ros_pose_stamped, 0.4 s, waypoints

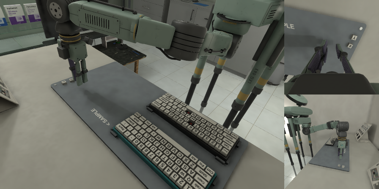R 785 -233 61, -2 1 -100, 31 -95 -1, 26. Camera 949 334 440, -51 -59 -62, -79 60 8
pose: {position: {x: 0.7848, y: -0.2332, z: 0.0614}, orientation: {x: -0.988, y: -0.157, z: 0.007, w: 0.005}}
gripper: {position: 0.0260}

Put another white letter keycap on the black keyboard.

pose: {position: {x: 0.8275, y: -0.2996, z: 0.0599}, orientation: {x: -0.999, y: -0.047, z: 0.001, w: 0.002}}
